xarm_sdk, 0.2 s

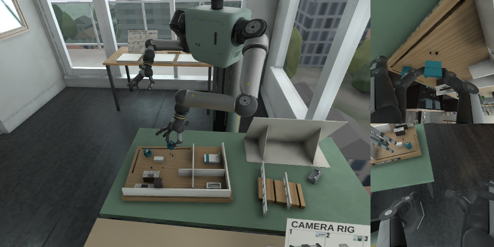R 301 -380 220, 62 35 -70, 49 -87 0, 56, tips 0 -37 145, 23 98 133, 0 36 147, -23 100 132. L 484 52 102, 43 -3 -90, 10 99 2, 27, tips 0 24 144, 23 -92 138, 0 -21 146, -23 -103 128. Base. Camera 1057 698 868, -59 -55 -59, -67 74 -3
right.set_servo_cartesian([301.2, -379.9, 219.6, -180.0, -45.3, 29.3])
right.set_gripper_position(374)
right.move_thumb(0.0, -37.5, 144.7)
right.move_index(23.0, 98.5, 132.8)
right.move_middle(0.0, 35.8, 146.8)
right.move_ring(-23.0, 99.9, 131.6)
left.set_servo_cartesian([484.4, 51.9, 102.3, 179.0, 25.2, 173.6])
left.set_gripper_position(182)
left.move_thumb(0.0, 24.2, 144.5)
left.move_index(23.0, -92.2, 137.6)
left.move_middle(0.0, -20.5, 146.3)
left.move_ring(-23.0, -102.7, 128.4)
base.move(0.0, 0.0, 0.0)

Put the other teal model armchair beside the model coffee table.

right.set_servo_cartesian([301.0, -379.8, 219.6, -180.1, -45.4, 29.4])
right.set_gripper_position(378)
right.move_thumb(0.0, -38.0, 144.8)
right.move_index(23.0, 102.3, 129.1)
right.move_middle(0.0, 36.5, 146.3)
right.move_ring(-23.0, 104.5, 127.1)
left.set_servo_cartesian([485.5, 51.3, 88.2, 178.9, 25.0, 174.6])
left.set_gripper_position(84)
left.move_thumb(0.0, 8.4, 138.9)
left.move_index(23.0, -92.9, 137.5)
left.move_middle(0.0, 3.0, 136.6)
left.move_ring(-23.0, -102.8, 128.3)
base.move(0.0, -0.1, 0.0)
